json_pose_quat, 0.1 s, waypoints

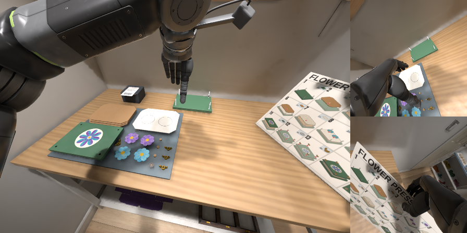R 484 -630 250, -10 18 -98, 46 -86 -21, 28, tips 15 24 124, 20 67 125, 4 67 125, -12 66 122, -27 69 109. L 504 -23 275, 0 0 -100, -100 0 0, 96, tips 15 12 123, 21 -106 124, 4 -106 125, -13 -107 122, -28 -104 102. Base. Head 0 30. Camera 176 -3 440, 76 0 -64, 0 -100 0
{"right": {"position": [0.484, -0.630, 0.250], "rotation": [0.102, -0.965, -0.242, 0.027], "gripper": 0.028, "thumb": [0.015, 0.024, 0.124], "index": [0.020, 0.067, 0.125], "middle": [0.004, 0.067, 0.125], "ring": [-0.012, 0.066, 0.122], "little": [-0.027, 0.069, 0.109]}, "left": {"position": [0.504, -0.023, 0.275], "rotation": [0.000, 0.708, -0.707, -0.001], "gripper": 0.096, "thumb": [0.015, 0.012, 0.123], "index": [0.021, -0.106, 0.124], "middle": [0.004, -0.106, 0.125], "ring": [-0.013, -0.107, 0.122], "little": [-0.028, -0.104, 0.102]}, "base": [0.000, 0.000, 0.000], "head": [0.001, 0.517]}

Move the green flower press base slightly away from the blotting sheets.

{"right": {"position": [0.485, -0.632, 0.262], "rotation": [0.103, -0.964, -0.242, 0.026], "gripper": 0.027, "thumb": [0.015, 0.025, 0.124], "ring": [-0.012, 0.068, 0.121], "little": [-0.027, 0.070, 0.109]}, "left": {"position": [0.504, -0.022, 0.275]}, "head": [-0.003, 0.517]}
